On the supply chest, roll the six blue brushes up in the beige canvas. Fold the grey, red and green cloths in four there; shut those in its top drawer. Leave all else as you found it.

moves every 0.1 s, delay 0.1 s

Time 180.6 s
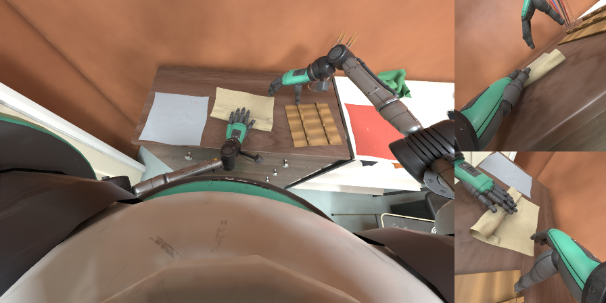C568 R557626359501600499408502540096t515488623i521606624m504606626r487607622l472604602e595564273 L514650331512590542480543412029t556396574i527356596m504346602r482355597l460376585e427596255 E509566

L501501504l500503504
L501501504l500504504
L501500504
L500501503l500503502
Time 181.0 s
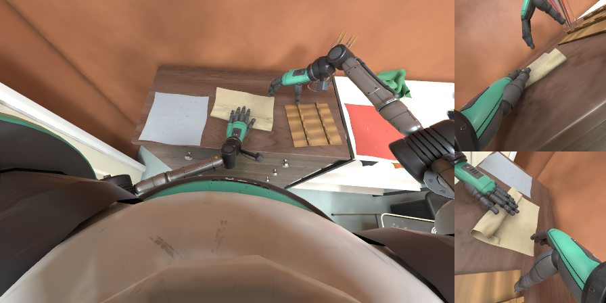C568 R557626359501600499408502540096t515488623i521606624m504606626r487607622l472604602e595564273 L514650333512590542480544412030t556396574i527356596m504346602r482355597l460377586e428596256 E509566

L500501503l499500499
L501501503
L501500503
Ll500499500
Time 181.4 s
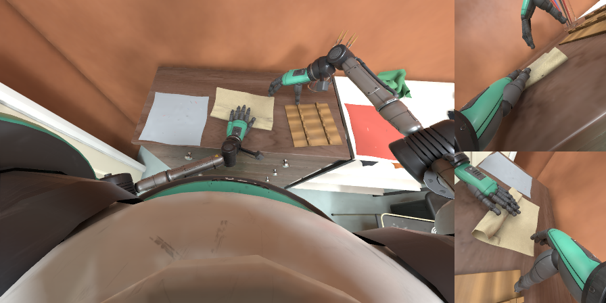C568 R557626359501600499408502540096t515488623i521606624m504606626r487607622l472604602e595564272 L515650335512590542480543412030t556396574i527356596m504346602r482355597l459378585e429596256 E509566

L500500500t499500500l501499500
hold
hold
hold
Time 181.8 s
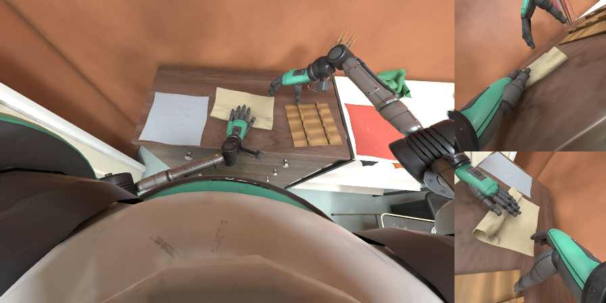C568 R557626359501600499408502540096t515488623i521606624m504606626r487607622l472604602e595564272 L515650335512590541480543412030t555396574i527356596m504346602r482355597l460377585e429596256 E509566

Lt499499500
L500500501
L501501503t500500501
L501501504
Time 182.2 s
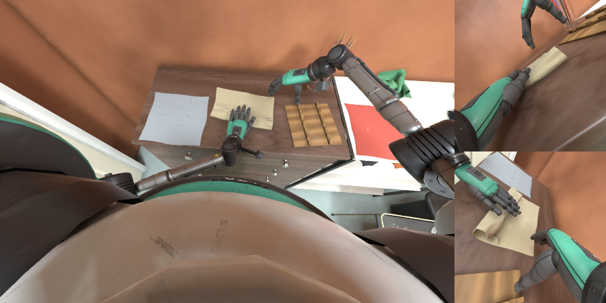C568 R557626359501600499408502540096t515488623i521606624m504606626r487607622l472604602e595564272 L515650335512590541480543412030t555396574i527356596m504346602r482355597l460377585e429596256 E509566

L501501504
L501501504
L501501504
L500500504
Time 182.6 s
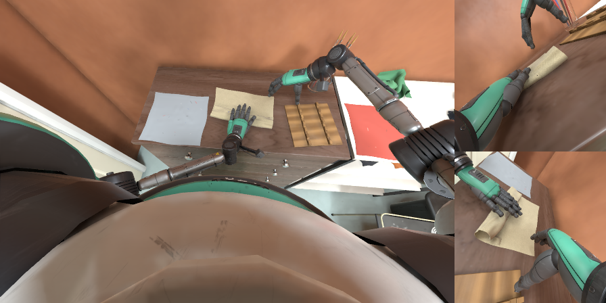C568 R557626359501600499408502540096t515488623i521606624m504606626r487607622l472604602e595564273 L515650337513590541480543412030t556396574i527356596m504346602r482355597l460377585e430596257 E509566

L500500504
L501501505
L501501504
L501501504
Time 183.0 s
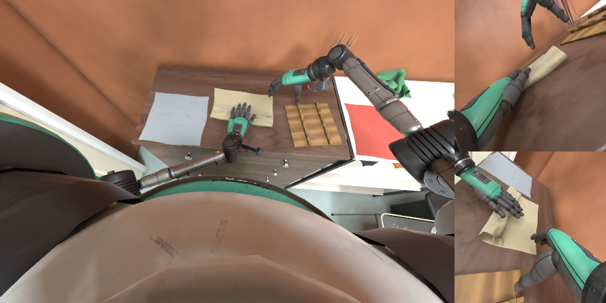C568 R557626359501600499408502540096t515488623i521606624m504606626r487607622l472604602e595564272 L516650338513590542480543412030t556396574i527356596m504346602r482355597l460377585e431596258 E509566

L501501504
L501500504
L501500504
L501501505
